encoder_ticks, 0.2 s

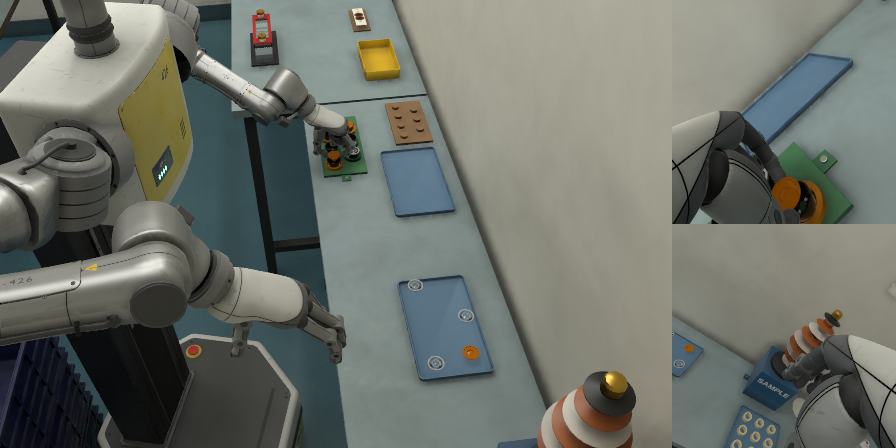R joints 78 122 -72 131 -82 46 -158, 419 -376 1241, 5 1 -100, 98 18 5, 104, tips 9 -10 133, 25 112 135, 7 113 135, -11 113 131. L joints -39 52 -8 124 12 -37 41, 326 477 837, 5 0 -100, -100 -7 -5, 16, tips 16 -28 122, 18 -72 124, 7 -47 72, -11 -45 64. Torso joints 835. Base. Camera 577 -823 1920, -14 69 -71, 99 16 -3
2931,3442,1226,3539,1113,2577,245,104,9,-10,133,25,112,135,7,113,135,-11,113,131,1609,2639,1960,3458,2180,1627,2513,16,16,-28,122,18,-72,124,7,-47,72,-11,-45,64,835,0,0,2048

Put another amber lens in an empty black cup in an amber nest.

2931,3442,1226,3539,1112,2577,245,104,9,-10,133,25,112,135,7,113,135,-11,113,131,1611,2635,1957,3455,2176,1627,2512,1,16,-32,121,18,-68,123,7,-47,73,-11,-45,64,835,0,0,2048
